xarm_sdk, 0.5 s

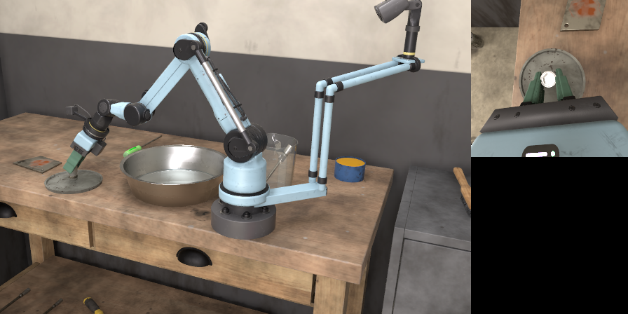R 400 356 54, 31 48 -82, 85 -53 0, 26. Camera -1021 462 586, 86 -37 -35, -39 -92 2
arm.set_servo_cartesian([399.8, 355.5, 53.9, 179.7, -35.0, 58.2])
arm.set_gripper_position(236)

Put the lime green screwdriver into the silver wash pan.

arm.set_servo_cartesian([399.3, 355.4, 53.8, 179.4, -35.0, 58.3])
arm.set_gripper_position(435)
